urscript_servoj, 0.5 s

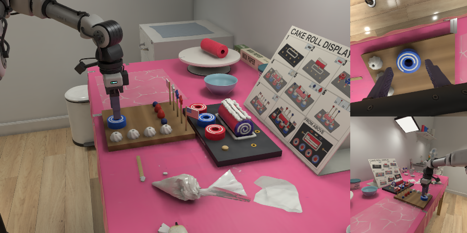R joints -93 104 97 139 -94 -75 -44, 534 132 832, 1 0 -100, 2 100 0, 67. Torso joints 580. Base. Camera 455 -801 1280, 24 86 -46, 96 -28 -1
servoj([-1.6172, 1.8203, 1.6858, 2.4183, -1.6481, -1.3034, -0.7600])
rq_move(100)
set_torso([0.580])
set_base([0.000, 0.000, 0.0000])

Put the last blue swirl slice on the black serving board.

servoj([-1.6006, 1.7898, 1.7498, 2.4150, -1.5802, -1.2850, -0.7768])
set_base([0.000, 0.000, -0.0005])
